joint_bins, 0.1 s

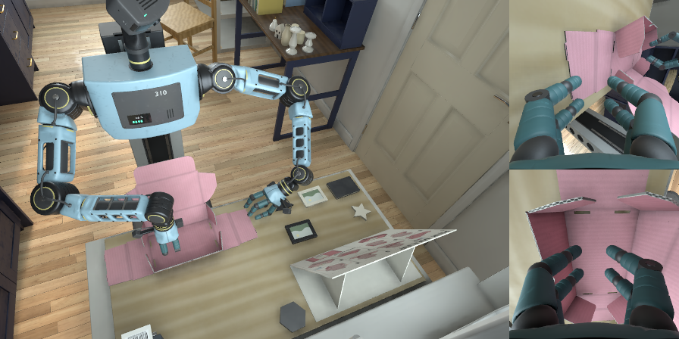R joints 52 21 -66 97 -122 102 65, 426 -45 92, -4 0 -100, -100 -1 4, 31, tips 19 -24 131, 19 24 131, -19 23 131, -19 -23 131. L joints 30 77 -61 96 -45 57 -103, 389 260 70, 2 -79 -62, 1 -62 79, 33, tips 19 25 131, 19 -24 131, -19 -23 131, -19 23 131. Torso joints 677. Base. Camera 934 -27 1051, -57 29 -77, 36 93 8

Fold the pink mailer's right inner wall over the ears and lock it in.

138 115 125 100 132 126 118 73 128 128 128 128 128 128 128 128 128 128 128 128 127 125 127 125 128 127 126 74 128 128 128 128 128 128 128 128 128 128 128 128 128 128 128 128
